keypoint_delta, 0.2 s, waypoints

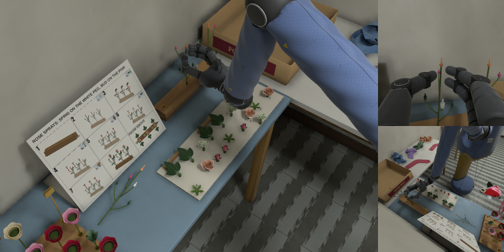R -3 981 1103, -66 -6 75, 75 2 66, 17, tips 0 -21 177, 15 19 178, -15 19 178. Base. Camera 1183, 0 78 62, 100 0 0

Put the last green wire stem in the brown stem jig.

R510494490497510497504510503t500499500i500500500m500500500 B500500500
